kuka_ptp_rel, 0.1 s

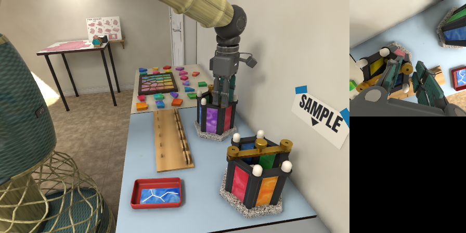R joints 135 10 27 80 -29 -64 67, 862 -119 173, 0 -1 -100, -65 -76 1, 34. Torso joints 500. Camera 650 -689 480, 7 84 -53, 99 -11 -5

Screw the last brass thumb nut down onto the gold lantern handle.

PTP_REL {A1 -1.10, A2 1.70, A3 2.78, A4 -0.06, A5 -3.12, A6 -1.28, A7 -10.69}
